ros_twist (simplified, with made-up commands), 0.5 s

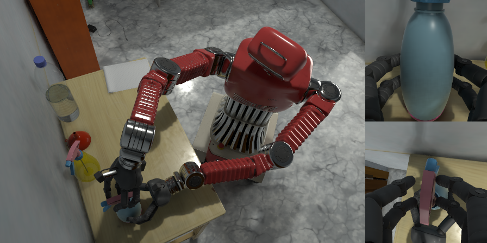R 834 -323 938, 49 -10 -87, -53 -82 -20, 28, tips 18 -22 147, 18 22 147, -18 22 146, -18 -22 146. L 824 -315 797, 70 -68 -21, -69 -72 1, 57, tips 19 37 146, 18 -36 146, -18 -40 146, -18 41 146. Camera 982 -126 1750, -49 -12 -87, -34 94 6

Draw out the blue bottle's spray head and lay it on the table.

right_twist: {linear: {x: 0.013, y: 0.010, z: -0.004}, angular: {x: -0.42, y: -0.09, z: 0.51}}
right_gripper: {position: 0.028}
right_thumb: {thumb_x: 0.000, thumb_y: 0.000, thumb_z: 0.000}
right_index: {index_x: 0.000, index_y: 0.003, index_z: 0.000}
right_middle: {middle_x: 0.000, middle_y: 0.000, middle_z: 0.000}
right_ring: {ring_x: 0.000, ring_y: 0.000, ring_z: 0.000}
left_twist: {linear: {x: 0.000, y: 0.000, z: 0.000}, angular: {x: 0.00, y: 0.00, z: 0.00}}
left_gripper: {position: 0.043}
left_thumb: {thumb_x: 0.000, thumb_y: 0.000, thumb_z: 0.000}
left_index: {index_x: 0.002, index_y: 0.000, index_z: 0.000}
left_middle: {middle_x: 0.002, middle_y: 0.000, middle_z: 0.000}
left_ring: {ring_x: 0.002, ring_y: 0.000, ring_z: 0.000}
